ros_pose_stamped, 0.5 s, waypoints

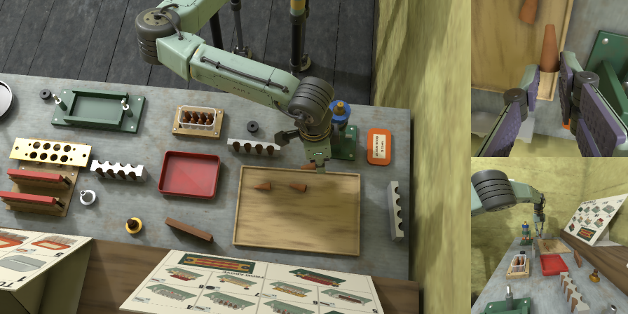R 693 281 91, 6 15 -99, -97 -23 -9, 19. Camera 1135 265 1130, -37 -15 -92, -21 97 -8
pose: {position: {x: 0.6929, y: 0.2814, z: 0.0910}, orientation: {x: -0.784, y: 0.616, z: 0.025, w: 0.078}}
gripper: {position: 0.0188}

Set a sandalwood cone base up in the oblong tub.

pose: {position: {x: 0.6097, y: 0.1058, z: 0.0906}, orientation: {x: -0.723, y: 0.662, z: 0.138, w: 0.138}}
gripper: {position: 0.0172}
